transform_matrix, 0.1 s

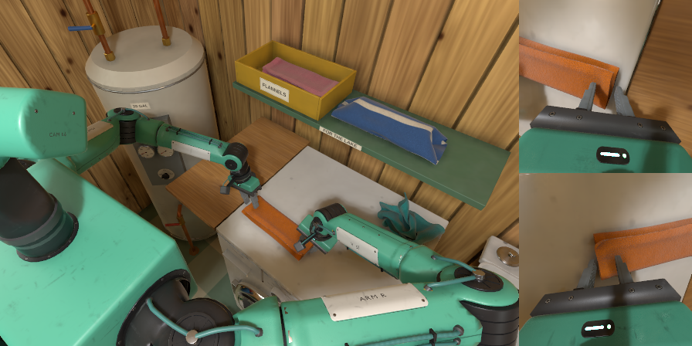R 503 -228 30, 3 25 -97, 12 96 25, 36. L 541 17 31, -2 -25 -97, 12 96 -26, 36. Base. Camera 52 -377 899, 54 39 -75, 56 -83 -3
right matrix: -0.993 0.119 0.029 0.503 0.122 0.961 0.249 -0.228 0.002 0.251 -0.968 0.030; gripper: 0.036
left matrix: -0.993 0.116 -0.024 0.541 0.118 0.960 -0.254 0.017 -0.006 -0.255 -0.967 0.031; gripper: 0.036
base: 0.000 0.000 0.000

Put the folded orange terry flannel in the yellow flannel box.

right matrix: -0.992 0.120 0.029 0.503 0.123 0.961 0.249 -0.229 0.002 0.251 -0.968 0.020
left matrix: -0.992 0.122 -0.023 0.542 0.124 0.958 -0.260 0.018 -0.010 -0.260 -0.965 0.021
